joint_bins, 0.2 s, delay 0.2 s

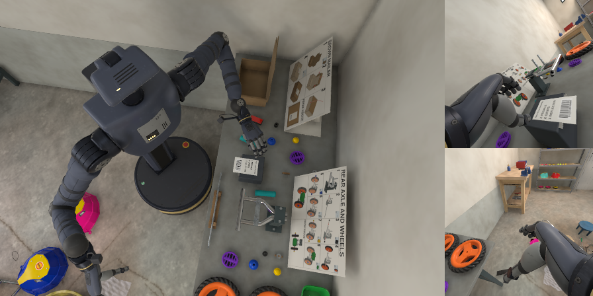R joints -11 45 41 132 42 -87 73, 438 -465 295, 53 32 -79, 52 -85 0, 96, tips 15 -12 123, 21 106 124, 4 106 125, -13 107 122, -28 104 102. L joints -45 56 8 132 -37 -10 82, 408 271 156, 60 -23 -77, -71 28 -64, 60, tips 15 -9 125, 21 -84 125, 4 -84 125, -12 -85 122, -28 -87 109. Torso joints 714. Base. Camera 621 -147 1386, -25 25 -94, 71 70 0

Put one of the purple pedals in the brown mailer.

128 128 128 128 128 127 129 255 128 128 128 128 128 128 128 128 128 128 128 128 128 128 128 128 128 128 128 128 128 128 160 128 128 128 128 128 128 128 128 128 128 128 128 128 128 128 128 128 128 148
